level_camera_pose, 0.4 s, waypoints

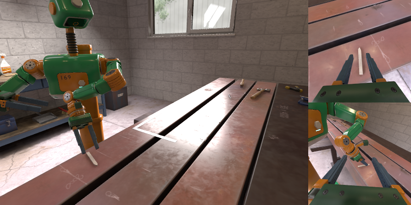R -419 218 621, 92 32 23, 27 -10 -96, 80. L -252 385 597, 42 73 -55, -79 -1 -61, 40. Camera 1283, -1 32 95, 100 2 0
R395555405592532523527490404080 L437596399542573445421499439040

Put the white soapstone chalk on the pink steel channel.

L433584405542572445421500439040
